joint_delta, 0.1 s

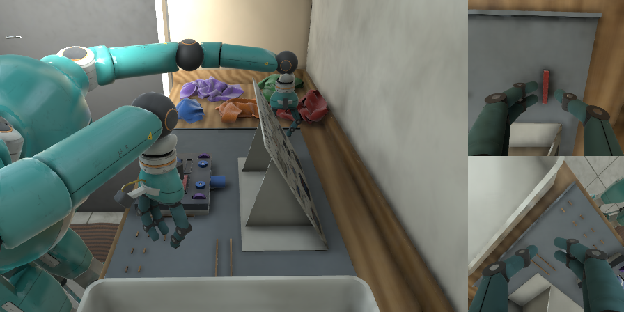R joints 93 93 -53 131 105 -92 -75, 379 -269 143, 0 0 -100, -74 67 0, 25, tips 0 -22 145, 12 20 146, -12 20 147. L joints 106 53 -81 40 -82 85 7, 676 347 52, 1 0 -100, 100 -4 1, 25, tips 0 22 145, 12 -20 147, -12 -20 147. Torso joints 400. Base. Camera 491 -807 606, 2 87 -49, 100 -2 0

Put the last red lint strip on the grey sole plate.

R480518495502488516493501t500500500i500500500m500500500 L498501500503500498500501t500500500i500500500m500500500 B500500500
